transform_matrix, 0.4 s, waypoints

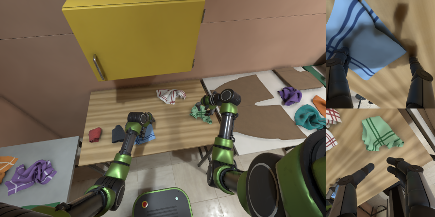R 556 -335 929, 17 -1 -99, -60 -80 -10, 28, tips 0 -23 146, 12 22 147, -12 22 147. L 558 22 795, -1 0 -100, 77 -64 -1, 126, tips 0 75 145, 12 -76 145, -12 -76 145. Base. Head -9 54. Camera 105 -12 1654, 57 -9 -82, -15 -99 0
right matrix: 0.784 -0.597 0.171 0.556 -0.605 -0.796 -0.005 -0.335 0.139 -0.099 -0.985 0.929; gripper: 0.028; thumb: 0.000 -0.023 0.146; index: 0.012 0.022 0.147; middle: -0.012 0.022 0.147
left matrix: 0.641 0.767 -0.009 0.558 0.768 -0.641 -0.001 0.022 -0.007 -0.007 -1.000 0.795; gripper: 0.126; thumb: 0.000 0.075 0.145; index: 0.012 -0.076 0.145; middle: -0.012 -0.076 0.145
base: 0.000 0.000 0.000
head: -0.152 0.951

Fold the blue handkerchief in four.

right matrix: 0.784 -0.597 0.171 0.557 -0.605 -0.796 -0.005 -0.335 0.139 -0.099 -0.985 0.929
left matrix: 0.642 0.767 -0.004 0.555 0.767 -0.642 -0.006 0.024 -0.008 0.001 -1.000 0.793; thumb: 0.000 0.074 0.145; index: 0.012 -0.073 0.147; middle: -0.012 -0.072 0.148
base: 0.000 0.000 -0.001
head: -0.152 0.949
